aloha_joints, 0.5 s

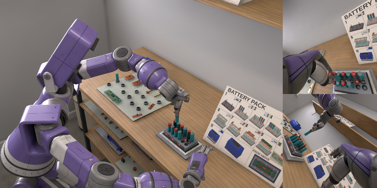R joints 112 54 -110 64 19 47 50, 657 -246 151, 56 48 -68, 21 71 68, 96, tips 15 -12 123, 21 106 124, 4 106 125, -13 107 122. L joints 132 5 -108 67 80 -102 120, 598 47 196, -1 1 -100, -47 -88 -1, 6, tips 15 -32 125, 15 -60 126, 6 -45 64, -10 -42 57. Torso joints 437. Base. Camera 367 -1087 1105, 4 82 -57, 100 -8 -3
[2.296, 0.081, -1.878, 1.177, 1.391, -1.779, 2.088, 0.06, 0.015, -0.032, 0.125, 0.015, -0.060, 0.126, 0.006, -0.045, 0.064, -0.010, -0.042, 0.057, 1.951, 0.946, -1.924, 1.109, 0.328, 0.819, 0.877, 1.00, 0.015, -0.012, 0.123, 0.021, 0.106, 0.124, 0.004, 0.106, 0.125, -0.013, 0.107, 0.122, 0.437, 0.000, 0.000, 0.000]

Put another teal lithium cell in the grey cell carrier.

[2.047, -0.101, -1.760, 0.859, 1.142, -1.748, 2.014, 0.00, 0.016, -0.041, 0.122, 0.017, -0.052, 0.123, 0.006, -0.045, 0.064, -0.010, -0.042, 0.058, 1.948, 0.946, -1.923, 1.108, 0.329, 0.821, 0.875, 1.00, 0.015, -0.012, 0.123, 0.021, 0.106, 0.124, 0.004, 0.106, 0.125, -0.013, 0.107, 0.122, 0.438, 0.000, 0.000, 0.000]
